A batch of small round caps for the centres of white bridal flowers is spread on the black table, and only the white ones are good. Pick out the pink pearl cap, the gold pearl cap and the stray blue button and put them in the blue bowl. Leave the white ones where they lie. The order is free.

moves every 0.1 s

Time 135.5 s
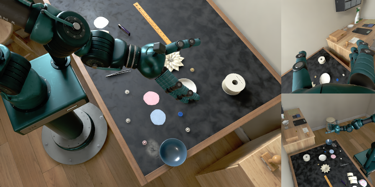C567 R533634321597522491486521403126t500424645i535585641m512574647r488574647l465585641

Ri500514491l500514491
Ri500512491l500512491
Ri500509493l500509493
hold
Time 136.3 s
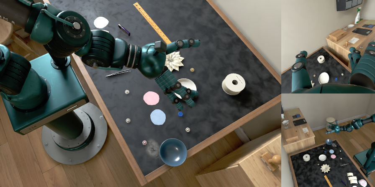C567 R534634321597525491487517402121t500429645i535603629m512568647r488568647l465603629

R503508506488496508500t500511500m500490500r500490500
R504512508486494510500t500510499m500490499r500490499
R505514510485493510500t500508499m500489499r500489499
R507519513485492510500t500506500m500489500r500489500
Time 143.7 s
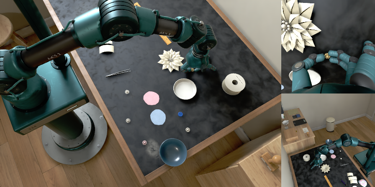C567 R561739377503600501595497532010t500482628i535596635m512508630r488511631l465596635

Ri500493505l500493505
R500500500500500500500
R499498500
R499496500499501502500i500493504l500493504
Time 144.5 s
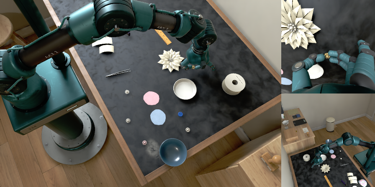C567 R561731377506600499597494523010t500482628i535584642m512508630r488511631l465584643

R497463492498517492500
R495462484499518491500
R492468471500519490500
R489478462500519490500
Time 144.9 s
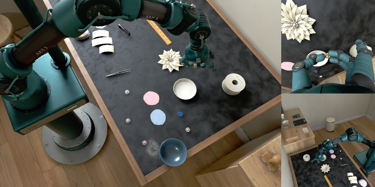C567 R559717369518598495598481498010t500482628i535580645m512508630r488511631l465580645

R487489456501519491500
R487495455501518490500
R486499453501518490500
R486500453502517490500
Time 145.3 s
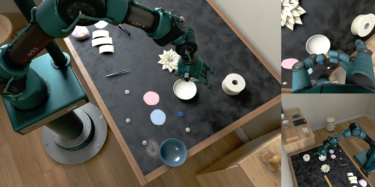C567 R553715351530595490591469473010t500482628i535580645m512508630r488511631l465580645

R487500454503517490500
R487500453504517489500
R486500454504517489500
R486500453504517489500
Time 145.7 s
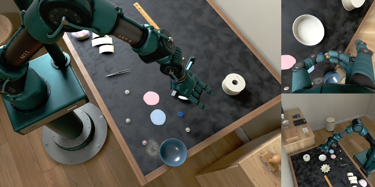C567 R548715332541590487576458451010t500482628i535580645m512508630r488511631l465580645

R486500454505517489500
R487500453505517488500
R486500453506517488500
R487500454506516488500
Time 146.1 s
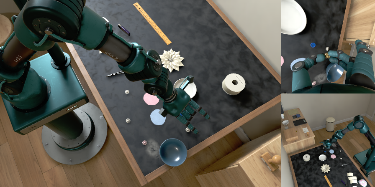C567 R543715313552584483555452432010t500482628i535580645m512508630r488511631l465580645

R486500453507515488500
R487500453507515488500
R487500453508515487500
R487501454509514487500
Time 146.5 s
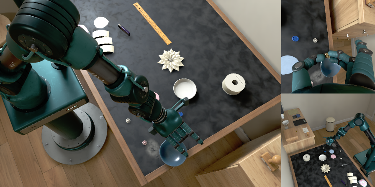C567 R537715294562576479531452418009t500482628i535580645m512508630r488511631l465580645

R487503456509514487500
R488505459509513488500
R490509466510513487500
R492512472510513487500
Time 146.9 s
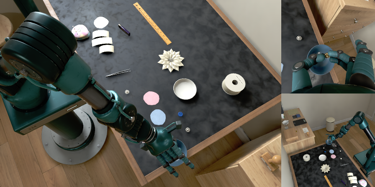C567 R533717279570567476507461408009t500482628i535580645m512508630r488511631l465580645

R494515483510512488500
R497514491509509489500
R498511497506506492500
R499506499503504495500
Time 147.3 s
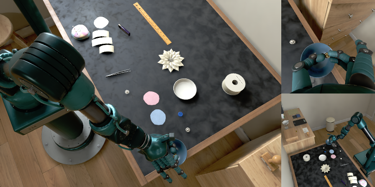C567 R532722275576560475492470405009t500482628i535580645m512508630r488511631l465580645

hold
hold
hold
R501503500501500499500
R501506500502500498500t500503499i500499500m500499500r500496498
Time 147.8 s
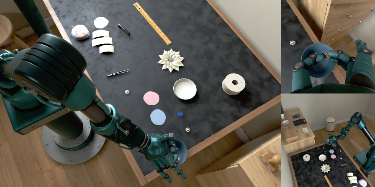C567 R532722276577559474490472405009t500482628i535580645m512508630r488511631l465580645

R502509500t500501500r500499499
R502508501t500499500i500501500m500501500r500501500
Ri500501500
Rt500498500m500502500r500502500
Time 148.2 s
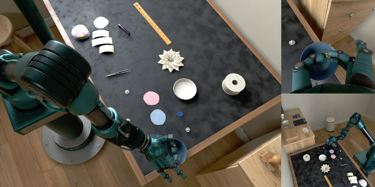C567 R532725276577558475489473404010t500481628i535580645m512508630r488511631l465580645

R500500500t500497500i500507496m500506500r500505500l500508496
Rt500495500i500512493m500510500r500507500l500514492
Rt500496500i500517489m500509500l500517489
Rt500498500i500515489r500504499l500514490
